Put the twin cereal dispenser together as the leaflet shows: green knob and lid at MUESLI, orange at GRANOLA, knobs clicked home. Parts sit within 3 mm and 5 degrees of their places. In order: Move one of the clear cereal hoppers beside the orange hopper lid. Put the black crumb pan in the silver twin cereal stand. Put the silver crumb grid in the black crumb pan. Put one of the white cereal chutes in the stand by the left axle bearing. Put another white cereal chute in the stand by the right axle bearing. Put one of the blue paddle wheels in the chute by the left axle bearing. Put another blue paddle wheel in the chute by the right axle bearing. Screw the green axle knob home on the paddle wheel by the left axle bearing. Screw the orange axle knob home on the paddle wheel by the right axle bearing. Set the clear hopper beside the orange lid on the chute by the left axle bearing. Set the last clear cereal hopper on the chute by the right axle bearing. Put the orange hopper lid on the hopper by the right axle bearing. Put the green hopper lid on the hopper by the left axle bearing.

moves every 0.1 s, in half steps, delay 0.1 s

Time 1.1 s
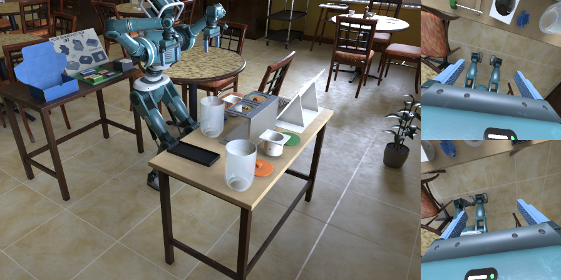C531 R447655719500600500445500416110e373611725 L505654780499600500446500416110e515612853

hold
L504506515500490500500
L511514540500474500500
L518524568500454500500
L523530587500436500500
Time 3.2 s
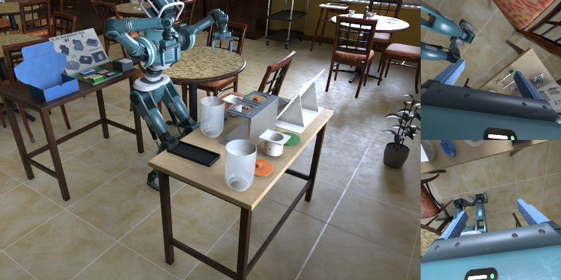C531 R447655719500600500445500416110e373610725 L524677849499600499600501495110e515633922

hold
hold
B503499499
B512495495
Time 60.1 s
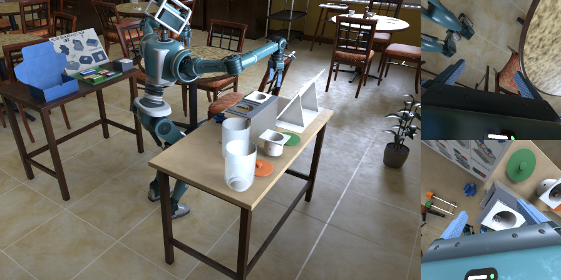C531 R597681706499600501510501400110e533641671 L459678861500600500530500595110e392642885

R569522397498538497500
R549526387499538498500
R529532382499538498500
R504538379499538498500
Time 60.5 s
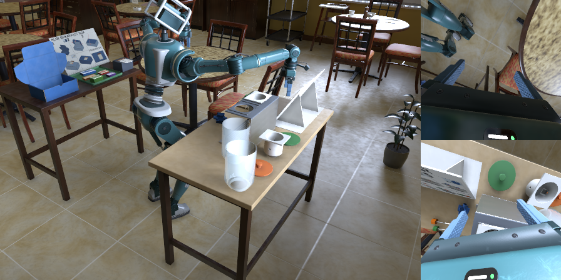C531 R607686683499600501482501402110e535643672 L460678861500600500530500595110e392642885

R482542381499536498500
R465544385499534498500
R454548391499532498500
R446552400499530498500
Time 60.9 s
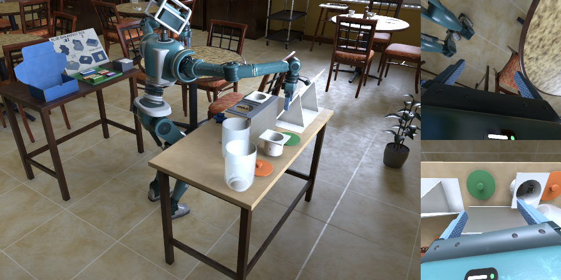C531 R601696658500600501458501409110e527651662 L459678861500600500530500595110e392642885

R439556403500526500500
R437562414500520500500
R442566426500514500500
R460560450
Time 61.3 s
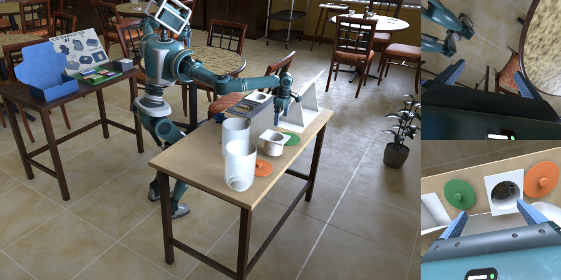C531 R589709640500600501444501417110e515664652 L459678861500600500530500595110e392642885

R479548473498502501500
R491530489
R495516497
R499504498
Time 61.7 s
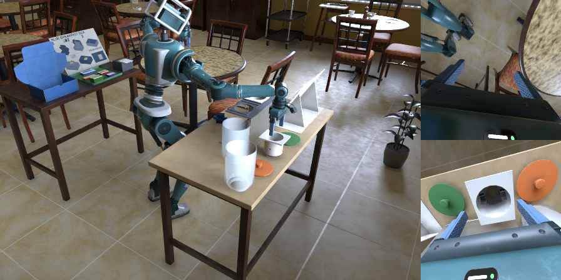C531 R585716636500600500443500418110e512667650 L459678861500600500530500595110e392642885

hold
hold
hold
R495520497502500499500
R492538493502502499500e488520497
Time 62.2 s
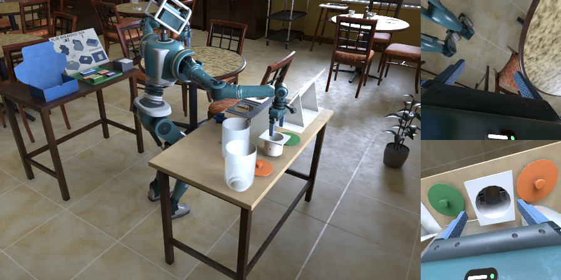C531 R586717636500600500444500417110e512667650 L459678861500600500530500595110e392642885

R494546492
R499538498
R500524500
R500508500
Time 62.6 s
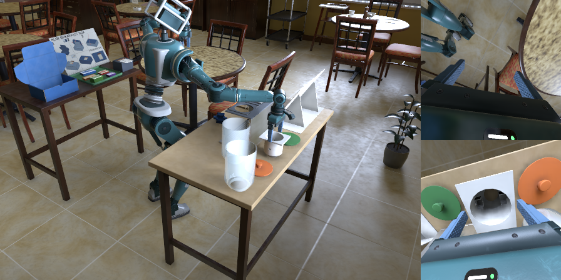C531 R584725635500600501443501418110e511669650 L460678861500600500530500595110e392642885

hold
hold
R500500500500500500460
R500500500500500500460
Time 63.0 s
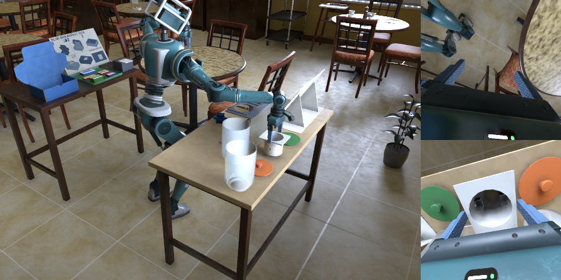C531 R584726635500600501443501418106e511669650 L459678861500600500530500595110e392642885

R500500500500500500460
R500500500500500500490
R500496500500500500490
R500476500500500500490
R502452503
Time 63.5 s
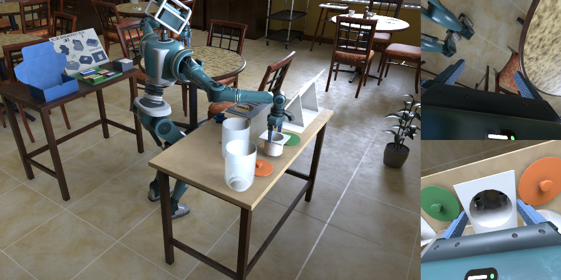C531 R584724635500600501443501418105e511669650 L460678861500600500530500595110e392642885

R514430517500502500500
R528418532
R540410550500504500500
R547408562500506500500
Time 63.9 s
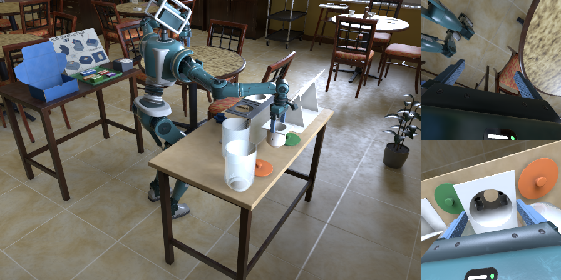C531 R589708641500600501441501419105e516663652 L460678861500600500530500595110e392642885

R549410571500508500500
R551412580500508500500
R547416585500506500500
R542418589500506500500
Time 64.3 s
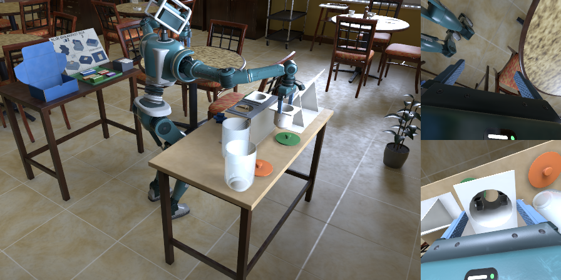C531 R600689657500600501437501422105e527651661 L460678861500600500530500595110e392642885

R537422595500508500500
R530426599499508498500e533446555
R522432605500508497500
R512436608502508499500
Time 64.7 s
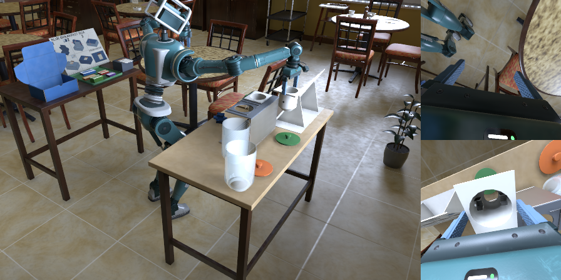C531 R606673678501600501433501426105e534640673 L460678861500600500530500595110e392642885

R499448615501510502500
R488456620500510500500
R476466621500508500500
R468472620502508499500
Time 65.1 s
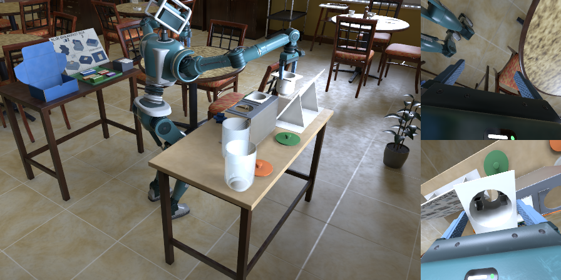C531 R604664703500600500428501431105e537635681 L460678861500600500530500595110e392642885

R460482621503508500500
R456488619501508502500e504482525
R452496617500508500500e508480529
R450500617500508500500e506482531
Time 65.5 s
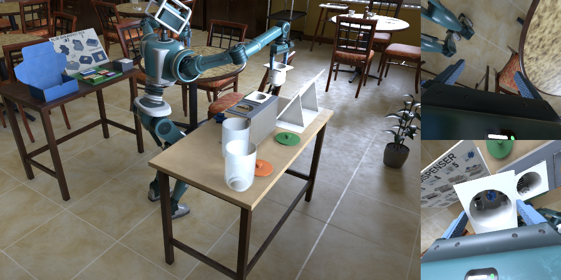C531 R595661728500600500424500436105e538631686 L460678861500600500530500595110e392642885

R450506617503508500500e511486537
R451510618503506500500e513488546
R452514620500506500500e512486554
R455518620500506500500e513484564
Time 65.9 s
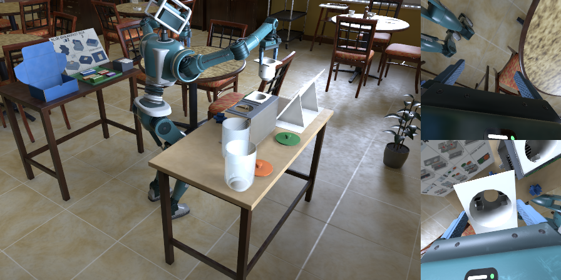C531 R584663753500600500420500440105e541628695 L460678861500600500530500595110e392642885

R458520620503506500500e512486570
R461524618503504500500e510490577
R465524617
R468528620
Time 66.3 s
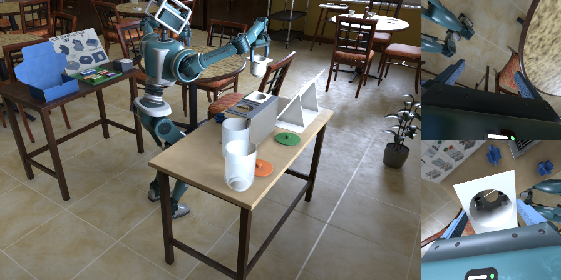C531 R576668778500600501418501442105e543626712 L459678861500600500530500595110e392642885

R470530620500500500500
R472532619
R476532618
R479532611
